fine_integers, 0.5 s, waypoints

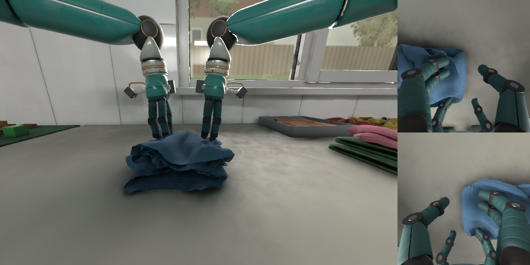R 539 -24 815, 0 13 -99, -100 -1 0, 51, tips 0 -35 145, 12 33 147, -12 33 147. L 538 89 815, 0 -12 -99, 100 0 0, 51, tips 0 35 146, 12 -34 147, -12 -34 147. Base. Head 0 15. Camera 183 0 910, 97 0 -26, 0 -100 0
53921,-2414,81505,-21635,21512,1423,5108,0,-3470,14548,1151,3350,14662,-1152,3347,14654,53850,8878,81490,21601,21581,-1344,5113,0,3467,14583,1152,-3357,14650,-1151,-3354,14680,0,0,0,2,2621

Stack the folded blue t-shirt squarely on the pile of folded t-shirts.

53907,-2409,80570,-21641,21538,1474,4653,0,-3070,14548,1152,3051,14661,-1151,3057,14653,53826,8873,80578,21653,21664,-1342,4534,0,2967,14483,1151,-3046,14639,-1151,-3052,14670,-5,-12,0,25,2622
